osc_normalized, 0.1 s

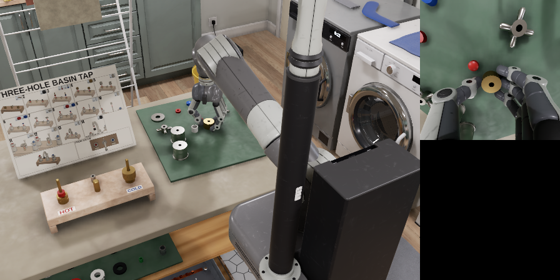R 741 -66 34, 0 0 -100, -60 -80 0, 36, tips 0 -28 176, 30 22 177, 0 31 179, -30 22 177. Base. Camera -552 558 1054, 71 -35 -61, -45 -89 -2

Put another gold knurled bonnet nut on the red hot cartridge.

[-0.019, 0.058, 0.070, 0.000, 0.000, 0.000, 0.72, 0.000, -0.007, 0.003, 0.000, 0.007, 0.001, 0.000, 0.000, 0.000, 0.000, 0.000, 0.000, 0.000, 0.000, 0.000]
